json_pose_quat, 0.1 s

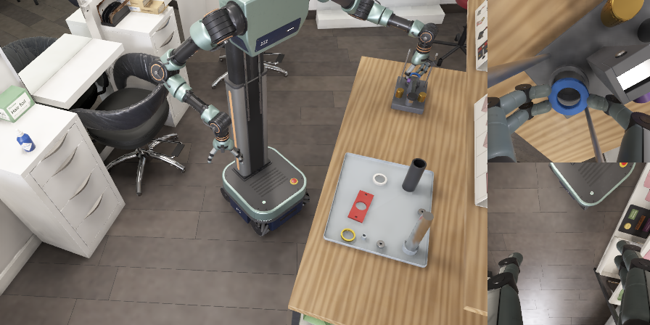R 159 -338 817, 0 0 -100, 64 77 0, 126, tips 0 -75 146, 12 74 147, -12 74 147. L 412 626 924, 1 1 -100, -13 -99 -2, 43, tips 0 31 130, 12 -29 131, -12 -29 131. Base. Camera 1142 -893 2129, -54 36 -77, 61 79 -6
{"right": {"position": [0.159, -0.338, 0.817], "rotation": [0.000, 0.341, 0.940, -0.001], "gripper": 0.126, "thumb": [0.000, -0.075, 0.146], "index": [0.012, 0.074, 0.147], "middle": [-0.012, 0.074, 0.147]}, "left": {"position": [0.412, 0.626, 0.924], "rotation": [0.007, -0.998, 0.064, -0.006], "gripper": 0.043, "thumb": [0.000, 0.031, 0.130], "index": [0.012, -0.029, 0.131], "middle": [-0.012, -0.029, 0.131]}, "base": [0.000, 0.000, 0.000]}

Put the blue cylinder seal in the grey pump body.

{"left": {"position": [0.412, 0.626, 0.906], "rotation": [0.012, -0.998, 0.056, -0.006], "gripper": 0.029, "thumb": [0.000, 0.023, 0.127], "index": [0.012, -0.023, 0.129], "middle": [-0.012, -0.022, 0.128]}}
